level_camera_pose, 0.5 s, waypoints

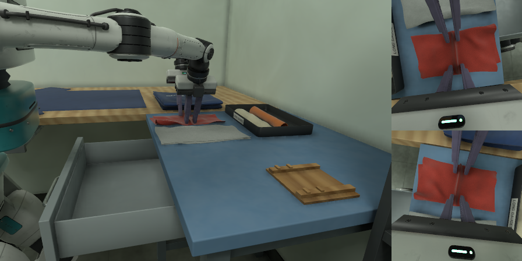R -11 249 894, -11 93 36, 96 1 26, 19. L -36 250 988, 7 97 -25, -97 0 -25, 24. Base. Camera 1087, 1 31 95, 100 -3 0
R497562474489593536596501526019 L491562497507597475403500475024 B500500500

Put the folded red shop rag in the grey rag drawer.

R497563474489593536597501526013 L491563497506597475403499475013
